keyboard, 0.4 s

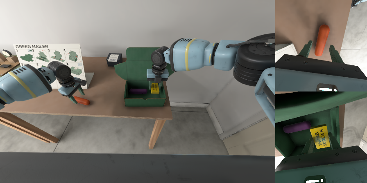R 105 450 434, -1 100 0, 100 1 0, 47. L -364 496 390, 0 100 1, -30 0 -95, 58. Base. Camera 545, 0 75 66, 100 0 0

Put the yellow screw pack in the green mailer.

R> a1 f49 s1 x2 L> f23
